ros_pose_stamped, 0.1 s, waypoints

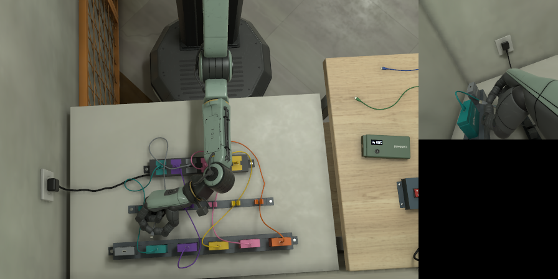R 773 -219 920, 76 -36 -55, -40 -92 5, 0, tips 22 46 128, 25 64 130, 8 54 76, -14 52 68. Base. Camera 780 -59 2269, -20 1 -98, 6 100 0
pose: {position: {x: 0.7726, y: -0.2188, z: 0.9199}, orientation: {x: 0.864, y: -0.167, z: 0.460, w: 0.117}}
gripper: {position: 0.0000}
thumb: {thumb_x: 0.0220, thumb_y: 0.0464, thumb_z: 0.1277}
index: {index_x: 0.0250, index_y: 0.0640, index_z: 0.1302}
middle: {middle_x: 0.0083, middle_y: 0.0536, middle_z: 0.0761}
ring: {ring_x: -0.0137, ring_y: 0.0516, ring_z: 0.0678}
base: {forward: 0.0000, left: 0.0000, turn_left: 0.000}

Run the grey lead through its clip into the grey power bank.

pose: {position: {x: 0.7837, y: -0.2300, z: 0.9532}, orientation: {x: 0.824, y: -0.119, z: 0.526, w: 0.173}}
thumb: {thumb_x: 0.0232, thumb_y: 0.0541, thumb_z: 0.1239}
index: {index_x: 0.0265, index_y: 0.0560, index_z: 0.1255}
middle: {middle_x: 0.0083, middle_y: 0.0536, middle_z: 0.0760}
ring: {ring_x: -0.0137, ring_y: 0.0507, ring_z: 0.0683}
base: {forward: 0.0007, left: 0.0000, turn_left: 0.000}
